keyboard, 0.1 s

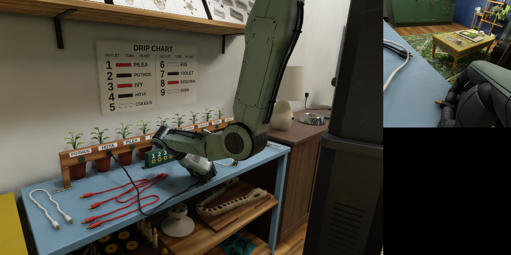R 55 485 909, 13 91 39, 95 0 -32, 0, tips 22 42 127, 25 68 130, 8 52 79, -14 50 71. Base. Camera 1263, 0 28 96, 100 -1 0

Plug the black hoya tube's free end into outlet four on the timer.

> a1 r8 w1 thumb -1 -1 1 index -1 1 1 middle 0 1 -2
